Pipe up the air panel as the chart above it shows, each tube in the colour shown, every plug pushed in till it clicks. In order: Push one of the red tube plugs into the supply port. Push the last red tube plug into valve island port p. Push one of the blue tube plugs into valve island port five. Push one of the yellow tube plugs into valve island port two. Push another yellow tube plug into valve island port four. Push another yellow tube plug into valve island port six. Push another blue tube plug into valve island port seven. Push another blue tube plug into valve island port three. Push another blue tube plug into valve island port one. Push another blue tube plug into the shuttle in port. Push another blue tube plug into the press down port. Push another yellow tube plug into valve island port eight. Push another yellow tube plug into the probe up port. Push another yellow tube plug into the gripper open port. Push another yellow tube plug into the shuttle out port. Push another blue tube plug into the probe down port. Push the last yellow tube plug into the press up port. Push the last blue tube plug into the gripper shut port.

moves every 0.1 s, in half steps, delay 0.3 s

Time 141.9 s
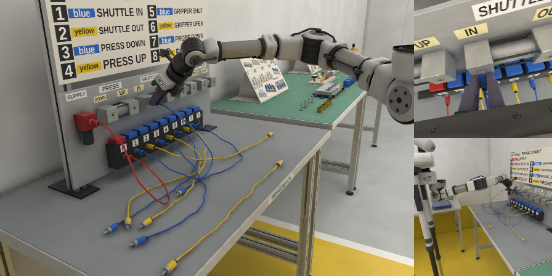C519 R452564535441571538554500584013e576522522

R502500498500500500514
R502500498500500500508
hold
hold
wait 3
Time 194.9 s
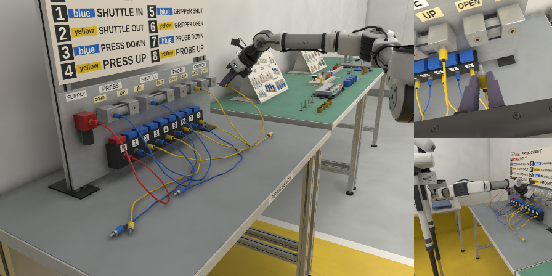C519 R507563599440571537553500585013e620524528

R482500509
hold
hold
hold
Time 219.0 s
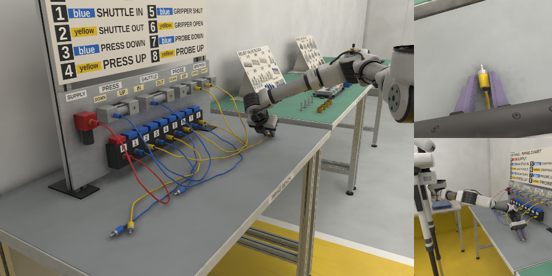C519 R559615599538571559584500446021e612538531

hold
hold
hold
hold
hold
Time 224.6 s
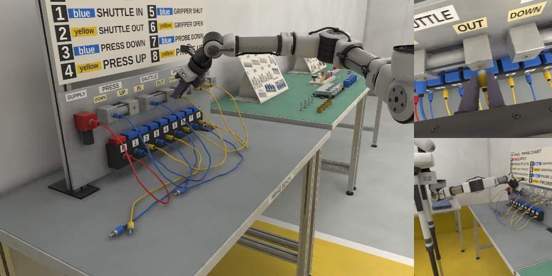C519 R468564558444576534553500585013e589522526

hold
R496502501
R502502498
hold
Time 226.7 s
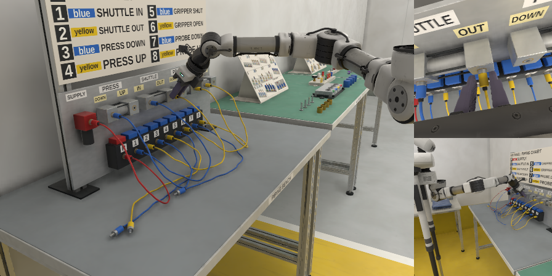C519 R467564558444575535553500585021e589522526

R541492422500478500500
R535514408500472502500
R530532404500470502500e550508506
R526540403500470502500
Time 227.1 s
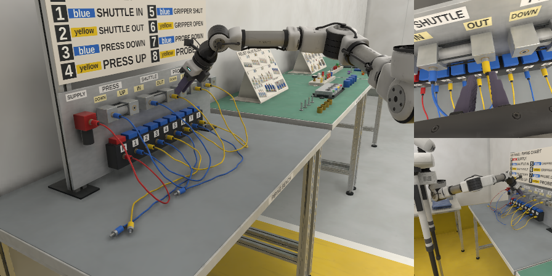C519 R474558550442575531547500588021e600518527

R520546402500468500500
R516548403500468502500
R513550407500470502500
R511550407500470502500
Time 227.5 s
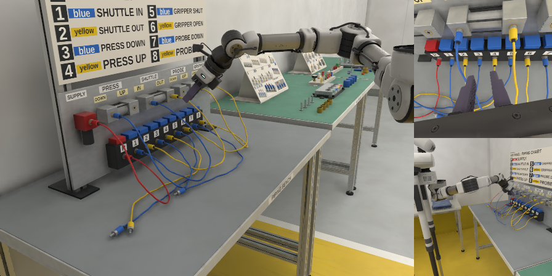C519 R481565528435574517525500597024e608521528

R507552406500468502500
R507552406500468502500
R505554406500470502500
R503554407500470502500
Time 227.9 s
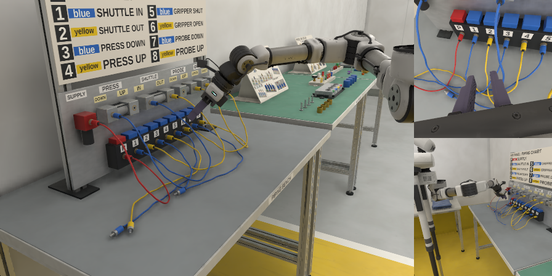C519 R483575509432573503504500600024e610527530

R499554407498470502500
R496554410498470502500
R496554410500470502500
R493552416500470502500
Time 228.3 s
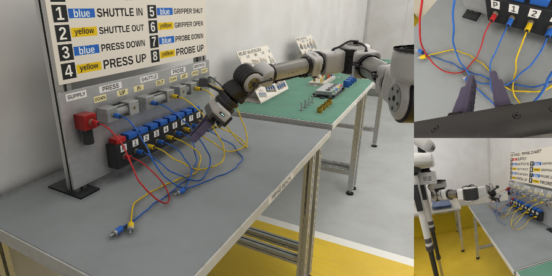C519 R484585492432572490486500599024e607535530

R494550426500470500500
R493546440498472502500e468516497
R494540463500478502500e474516496
R497536481500486500500
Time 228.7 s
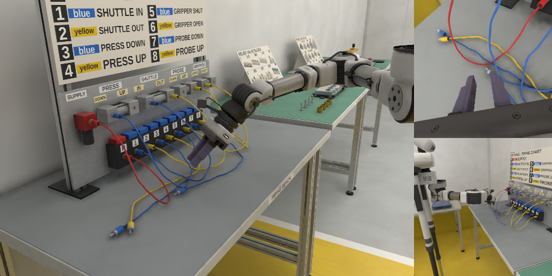C519 R483596475434571475465500594024e599542530

R499522494
hold
R500500500
hold
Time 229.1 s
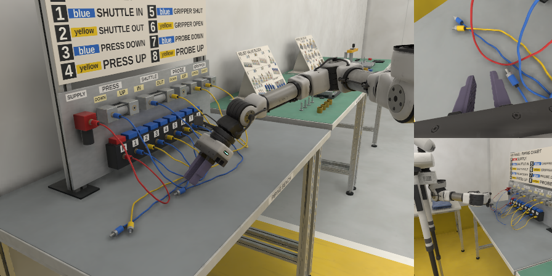C519 R482604468438571466452500588024e596545530

hold
R489514502
R481526505
R473536506
R470536507
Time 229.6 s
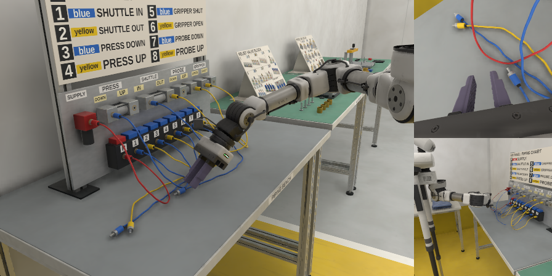C519 R481605468438571467453500588024e595546529

R467528515
R466516525
R466510533500498500500
R474508534
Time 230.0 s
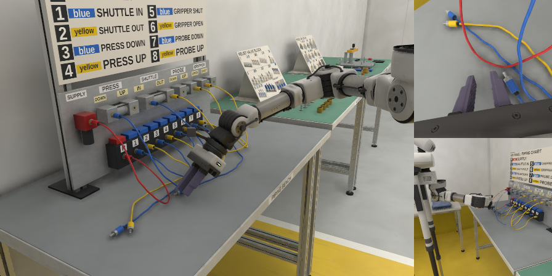C519 R474612470438571466453500588024e590550528

R494512536
R515516531
R524512526
R521506518
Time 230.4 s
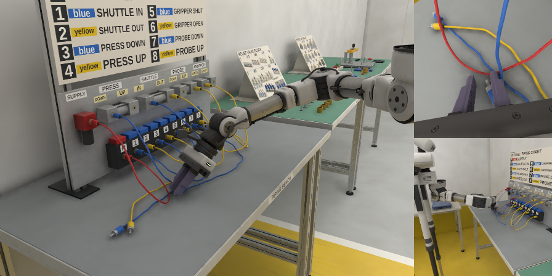C519 R470614476439571466452500587024e588551527

R513502510
hold
hold
R500500500500500500475
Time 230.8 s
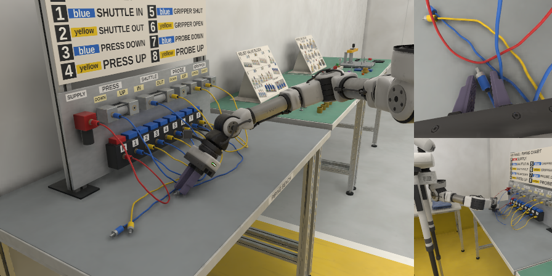C519 R474615480438571466452500588024e593552529

hold
hold
hold
hold
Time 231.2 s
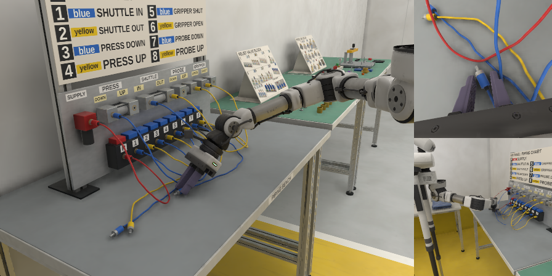C519 R475615480438571466452500588021e593552529

hold
hold
hold
R500482500
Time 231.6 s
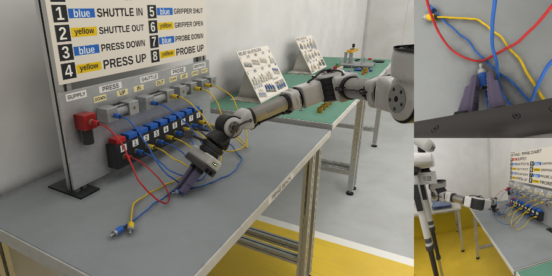C519 R475615480438571466452500588013e593552529

R506464499500502500500
R533456499500510500500
R561458500500518500500
R578456507500524500500
R581452515500528500500
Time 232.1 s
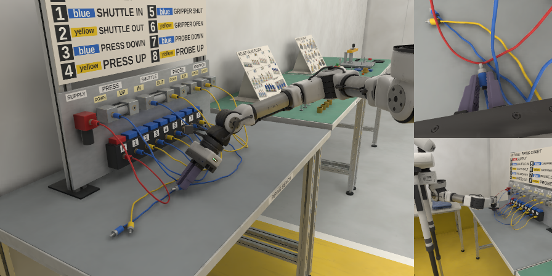C519 R477610480438571468454500589013e596548529

R578448529500528500500
R575446536500528500500
R570444544500528500500
R565444549500528500500
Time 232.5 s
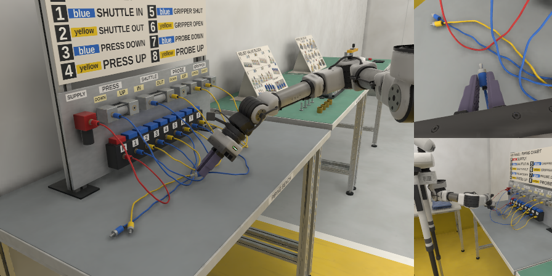C519 R493600483432571480471500596013e614542531

R560444554498528500500
R557444560500528500500e575458476
R550446567500528500500
R543446572500528498500
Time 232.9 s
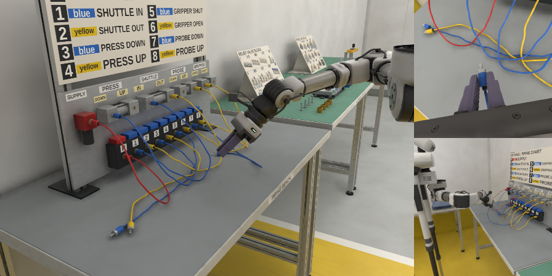C519 R506589493429571493491500600013e632537528

R537444575500528498500
R532446578500526500500
R525446581500526500500
R521448584500526500500
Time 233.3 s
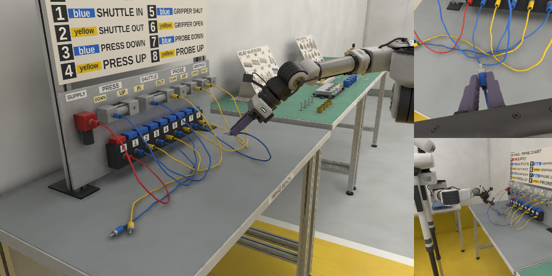C519 R516576509430571509513500599013e644528523

R515450585500526500500
R508456588500526500500
R495464592502526500500e484470501
R481470592502526500500
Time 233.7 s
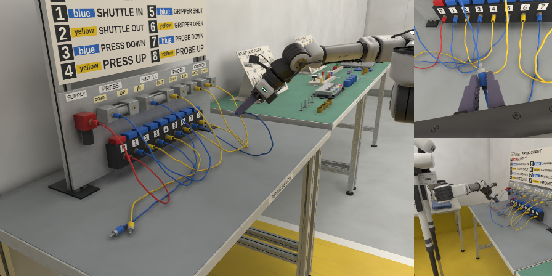C519 R520567524432571520529501596013e650523519

R464482587500524500500
R448490583500520500500
R437496577500516500500
R430498572502512500500
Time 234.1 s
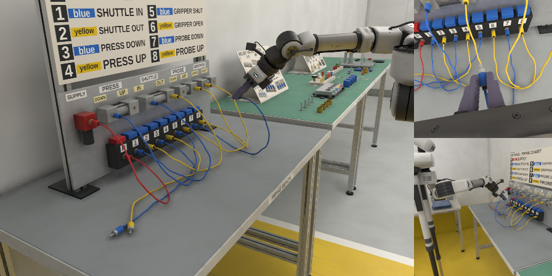C519 R517561542437571531545501589013e644519521

R425502565502508500500
R422508558502506500500
R423514552
R425518549
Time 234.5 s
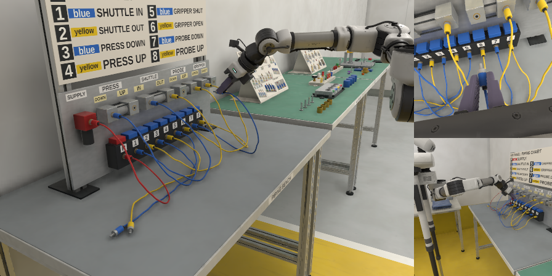C519 R503560557440571537553500585013e628519526

R434516542500500500500
R446512534
R460506524
R471502516
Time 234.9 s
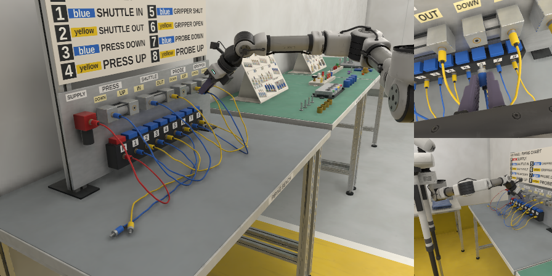C519 R488563567441571538554500584013e611523529

R484500510
hold
hold
hold
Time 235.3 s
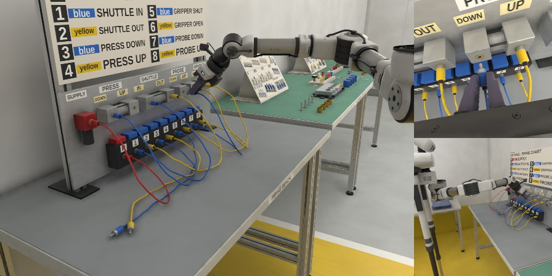C519 R482563571441571538554500584013e604525529

R496500501
R491500507
R487500508
R484502510
R484502510
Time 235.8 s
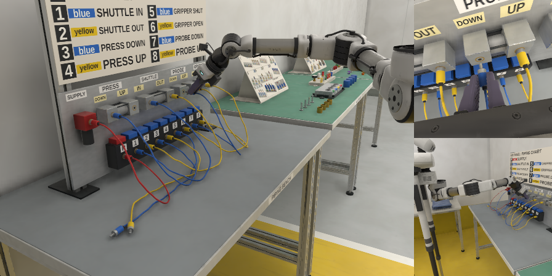C519 R481563572441571538554500584013e603525529

R484500512
R482500511
R482500513
R482500511
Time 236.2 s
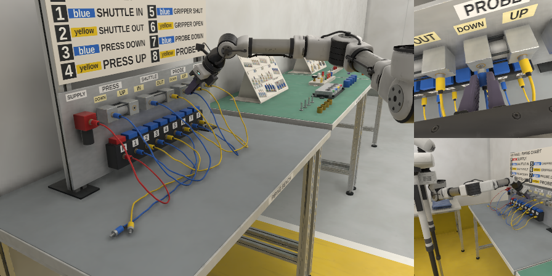C519 R478564573441571538554500584013e600526529

R489500506
R495500503
R502500498
hold
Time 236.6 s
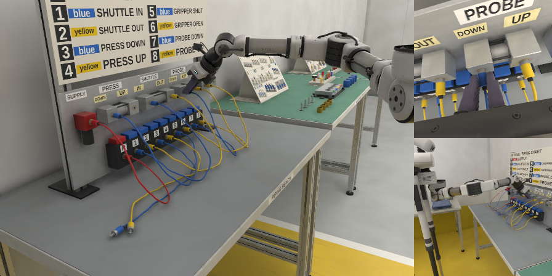C519 R477563574442572537554500584013e598526528

R502500498
hold
hold
R502500498500500500515
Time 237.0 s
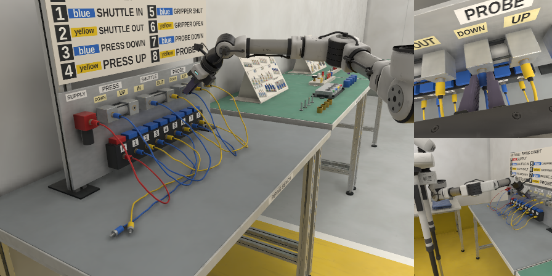C519 R477564574441571538554500584013e599526529

R502500498500500500508
hold
hold
hold
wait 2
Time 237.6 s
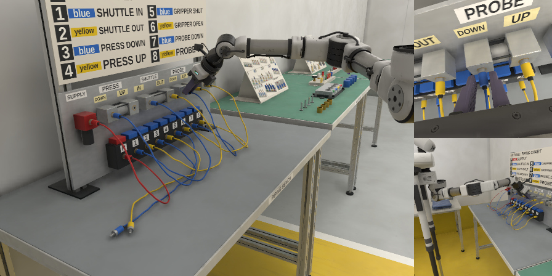C519 R477564574441571538554500584021e599526529

hold
R509486493500500500506
R519470483500498500500
R526458462500490500500
R524460437500482500500
R514476415500472500500
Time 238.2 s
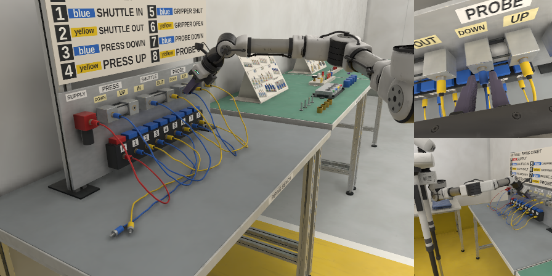C519 R479561573441571538554500584026e601524529

R500492401500466500500
R491508395498462500500
R489514395498460500500
R488520397500460500500
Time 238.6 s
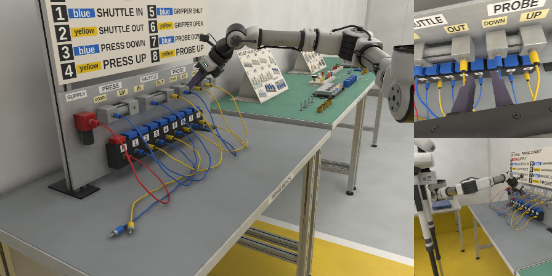C519 R482556557435571527538500592027e609522529

R486522396500460500500
R484526396500460500500
R484528398498460500500
R486530398498462500500
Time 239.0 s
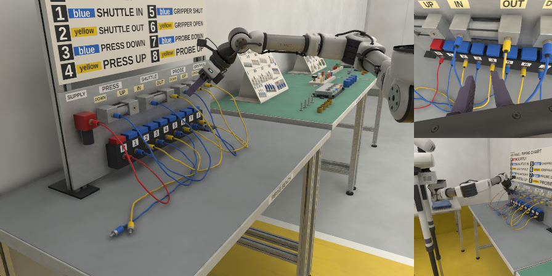C519 R480560533430571506508500600027e611527529

R486530398500462500500
R486532400500460500500
R483534402500460500500
R486536400498462500500
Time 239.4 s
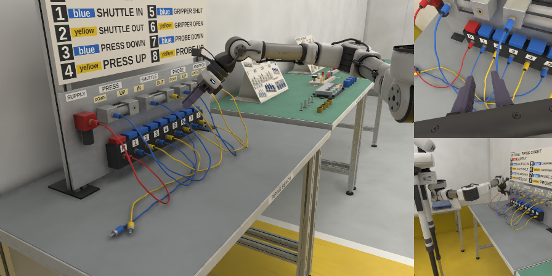C519 R477565515430571489485500599027e607533530

R486536400500462500500
R487536403500462500500
R487536403500460500500
R487540403498460500500
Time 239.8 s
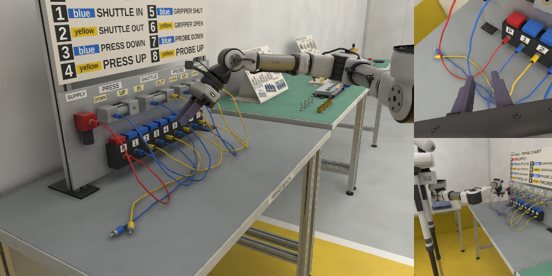C519 R474572495436571471459500591027e600540530

R485540404498462500500
R487540405500462500500
R487540405500462500500
R487542405500462500500
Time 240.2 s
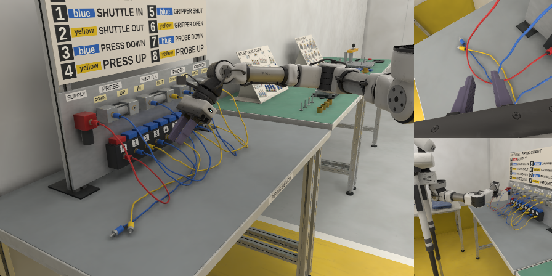C519 R472580475446571454435500576027e589548528

R487544405500462500500
R489544405500462500500
R489544407500460500500
R486546411500460500500
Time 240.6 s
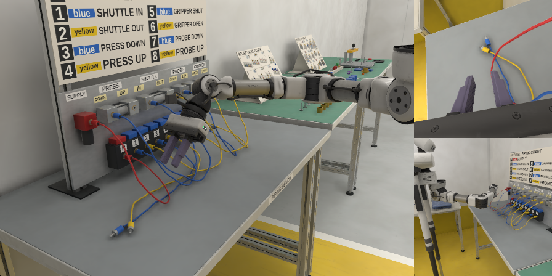C519 R469588456461571441417500556027e576554523

R485546417500462500500
R483542430500466500500
R478536446500468502500
R473530465500478502500
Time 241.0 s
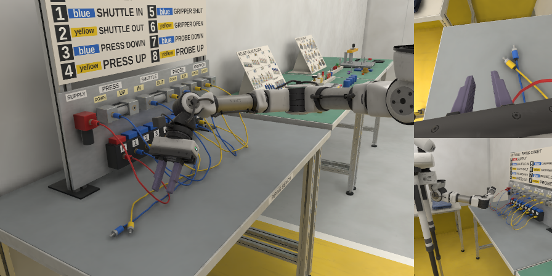C519 R467598437479571433405501531027e561561514

R473524479500490500500
R483512491
R492504497500500500500
hold
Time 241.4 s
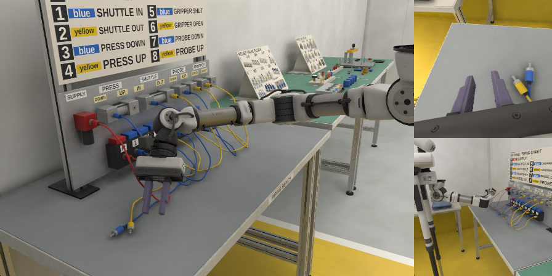C519 R462604429489571430401500515027e551564505

R500500500
hold
R495504503500500500497
R484512512
R473520516
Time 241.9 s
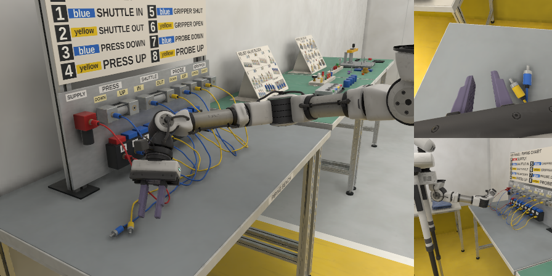C519 R461605429489571430401500515027e550564504

R467524519500498500507
R466522521
R464518521500496500500
R464516521
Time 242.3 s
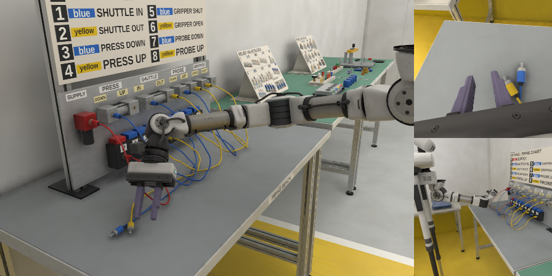C519 R456608431490571430401500514024e548565501

R467518517
R476520512
R487522506
R495518503
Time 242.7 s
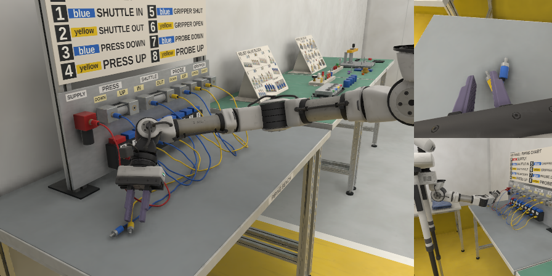C519 R449612435491570429401500513024e542565495

hold
R500504500
hold
R500504500500500500475
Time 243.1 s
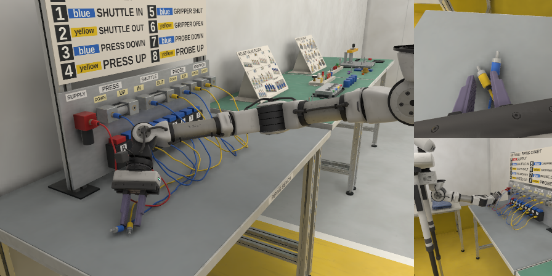C519 R447614436491570429401500513024e541566493

hold
hold
hold
hold
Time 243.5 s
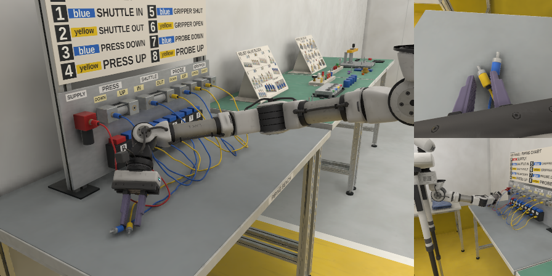C519 R447614436491570429401500513022e541567493

hold
hold
hold
hold
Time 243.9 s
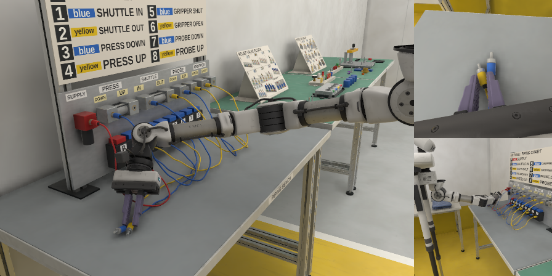C519 R447614436491570429401500513014e541567493

hold
R502486498
R509470495502502498500
R533470483502510500500
R563482472500520500500
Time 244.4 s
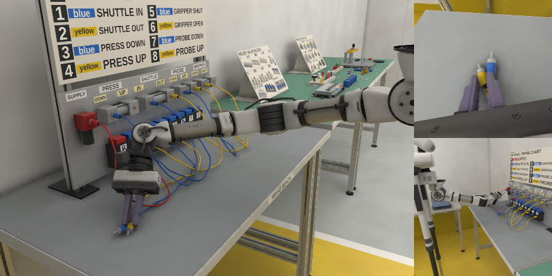C519 R447614436491570429401500513013e541566493

R585490475498528500500
R595492491498534500500
R595494511498536500500
R591494525498536500500
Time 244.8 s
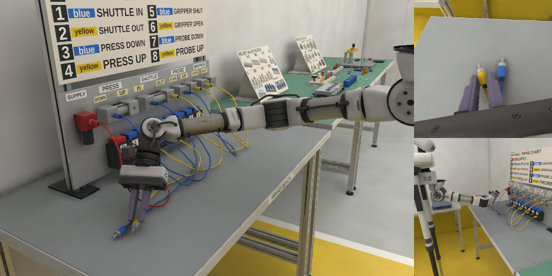C519 R456610432484571431402500522013e552566505

R581492535500536498500
R574492542500538498500
R567490547500538498500
R563488551498536500500
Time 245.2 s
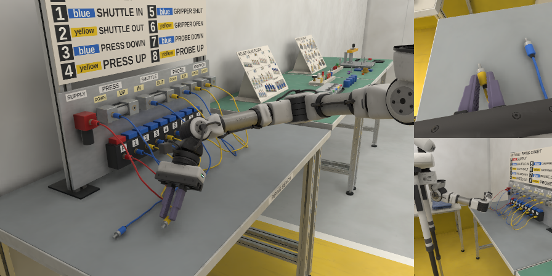C519 R476608436465571438413500549013e573564520

R556486552500536500500
R554484553500538500500
R548480552500538498500
R544478552500538498500
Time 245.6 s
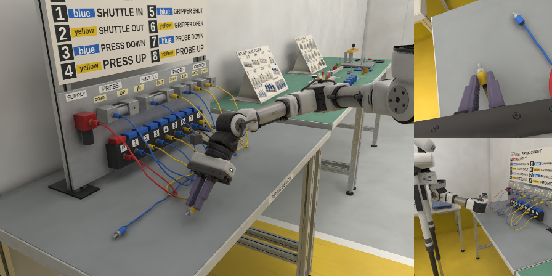C519 R488606445452570448426500568013e592559527

R537474548500538500500
R529468547500538500500
R521460546500538500500
R515454547500538500500
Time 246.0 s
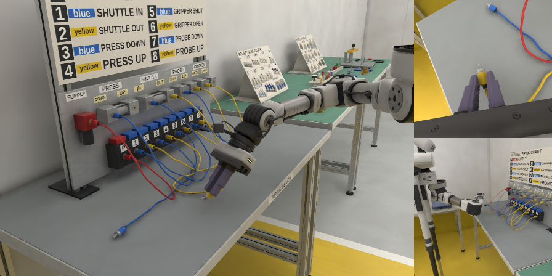C519 R498602455440571462447500585013e608557529

R509446546500536500500
R503440547500536500500
R494436548500538500500
R490434547500538500500
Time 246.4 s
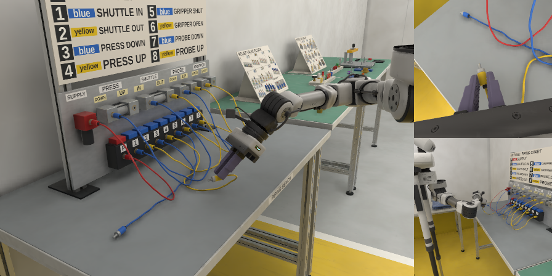C519 R502594465432571479471500596013e615557529

R484432546500538500500
R479436545500538498500
R466440545500538498500
R456446548502538500500
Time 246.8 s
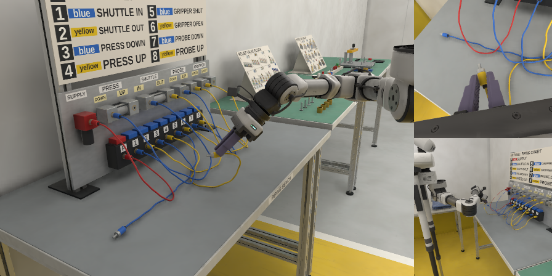C519 R500578476429571500501501600013e612551530

R445450550502538500500
R439454553502536500500e434452493
R430458556500534500500
R426466557500530500500
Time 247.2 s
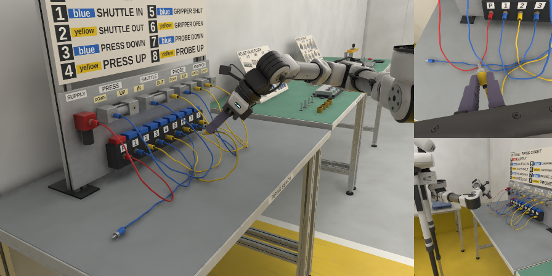C519 R493568484432571517524500597013e601542530

R422476556500524500500
R420486558502518500500
R416498555502512502500
R416508553502508502500
